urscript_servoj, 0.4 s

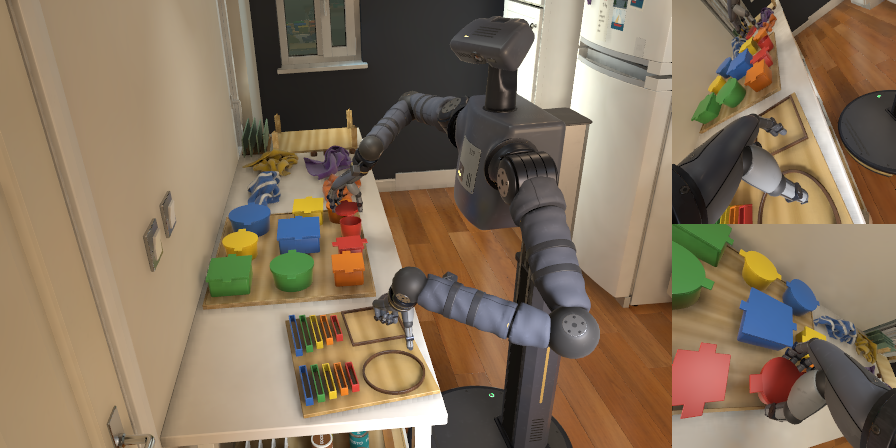R joints 55 80 -73 137 41 -84 88, 389 -336 130, -12 -1 -99, 88 -47 -10, 71, tips 15 6 125, 21 92 126, 4 93 125, -12 86 121, -28 89 109. L joints -3 55 -13 124 80 -73 -45, 342 226 65, -3 1 -100, -20 98 1, 92, tips 17 7 125, 24 -96 126, 6 -105 125, -10 -40 66, -22 -39 60. Torso joints 782. Base. Camera 563 1279 894, -7 -89 -45, -99 11 -5
servoj([0.9580, 1.3959, -1.2811, 2.3976, 0.7201, -1.4706, 1.5342]) # right
rq_move(65) # right
set_thumb([0.015, 0.006, 0.125]) # right
set_index([0.021, 0.092, 0.126]) # right
set_middle([0.004, 0.093, 0.125]) # right
set_ring([-0.012, 0.086, 0.121]) # right
set_little([-0.028, 0.089, 0.109]) # right
servoj([-0.0437, 0.9672, -0.2231, 2.1724, 1.3888, -1.2661, -0.7877]) # left
rq_move(11) # left
set_thumb([0.017, 0.007, 0.125]) # left
set_index([0.024, -0.096, 0.126]) # left
set_middle([0.006, -0.105, 0.125]) # left
set_ring([-0.010, -0.040, 0.066]) # left
set_little([-0.022, -0.039, 0.060]) # left
set_torso([0.782])
set_base([0.000, 0.000, 0.0000])

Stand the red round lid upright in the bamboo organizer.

servoj([1.0530, 1.1576, -1.3198, 2.4820, 0.5268, -1.6429, 1.6159]) # right
rq_move(105) # right
set_thumb([0.017, 0.047, 0.117]) # right
set_index([0.020, 0.068, 0.124]) # right
set_middle([0.005, 0.078, 0.123]) # right
set_ring([-0.012, 0.083, 0.121]) # right
set_little([-0.028, 0.089, 0.110]) # right
servoj([0.2984, 0.8262, -0.3817, 2.1012, 1.3457, -1.4985, -0.3557]) # left
rq_move(72) # left
set_thumb([0.015, -0.010, 0.125]) # left
set_index([0.024, -0.078, 0.126]) # left
set_middle([0.006, -0.106, 0.125]) # left
set_little([-0.021, -0.039, 0.061]) # left
set_base([0.000, 0.000, -0.0004])
